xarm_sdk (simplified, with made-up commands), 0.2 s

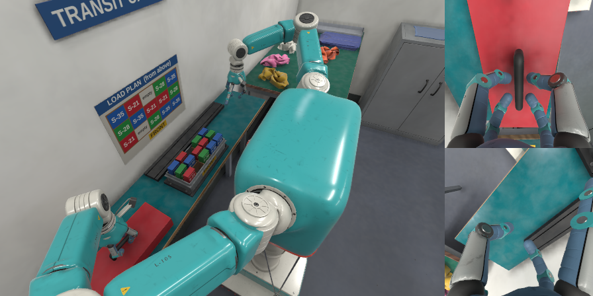R 375 -354 159, 0 0 -100, 100 -1 0, 26, tips 0 -19 124, 96 0 108, 0 20 123, -96 0 109. L 388 402 83, 0 0 -100, -75 -66 0, 33, tips 0 24 123, 23 0 123, 0 -23 123, -23 0 123. Base. Camera -2 472 744, 33 -60 -73, -88 -47 -2
right.set_servo_cartesian([375.3, -354.2, 158.8, 179.7, -0.1, 89.6])
right.set_gripper_position(173)
right.move_thumb(0.0, -19.3, 123.5)
right.move_index(96.4, 0.0, 108.4)
right.move_middle(0.0, 19.8, 123.2)
right.move_ring(-96.1, 0.0, 108.5)
left.set_servo_cartesian([387.6, 402.2, 83.0, -179.9, -0.2, -48.8])
left.set_gripper_position(225)
left.move_thumb(0.0, 23.7, 123.1)
left.move_index(23.0, 0.0, 122.9)
left.move_middle(0.0, -23.0, 122.8)
left.move_ring(-23.2, 0.0, 122.9)
base.move(0.0, 0.0, 0.0)

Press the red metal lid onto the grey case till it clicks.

right.set_servo_cartesian([375.2, -353.9, 158.9, 179.7, -0.1, 89.6])
right.set_gripper_position(176)
right.move_thumb(0.0, -19.7, 123.5)
right.move_index(95.8, 0.0, 108.9)
right.move_middle(0.0, 19.9, 123.0)
right.move_ring(-95.5, 0.0, 109.3)
left.set_servo_cartesian([387.7, 402.2, 83.0, -179.9, -0.2, -48.8])
left.set_gripper_position(184)
left.move_thumb(0.0, 18.7, 123.1)
left.move_index(19.0, 0.0, 122.9)
left.move_middle(0.0, -19.0, 122.8)
left.move_ring(-19.2, 0.0, 122.9)
